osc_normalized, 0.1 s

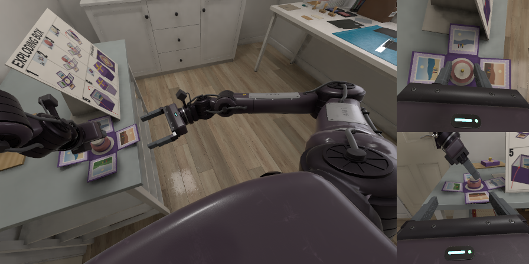R 447 -16 57, 8 99 -14, 100 -8 0, 110. L 508 146 55, 57 -5 -82, -8 -100 0, 46. Base. Camera 119 -34 455, 51 -27 -82, -46 -89 0

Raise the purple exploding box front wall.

[0.000, 0.000, 0.000, 0.000, 0.000, 0.000, -1.00, 0.000, 0.000, 0.000, 0.000, 0.000, 0.000, 0.16, 0.000, 0.000, 0.000]
